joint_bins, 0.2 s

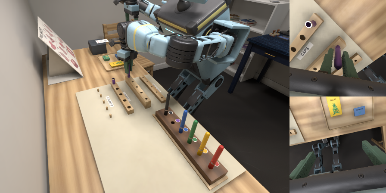R joints 150 52 -81 129 -56 102 -98, 340 -208 244, 0 0 -100, 0 -100 0, 110. L joints 130 19 -92 101 -82 89 -158, 471 32 98, 0 -1 -100, -86 -51 0, 21. Torso joints 347. Base. Camera 759 741 534, -38 -68 -63, -88 47 2

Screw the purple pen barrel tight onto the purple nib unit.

128 128 128 128 128 128 128 255 128 128 128 128 128 128 129 66 128 128 128 128
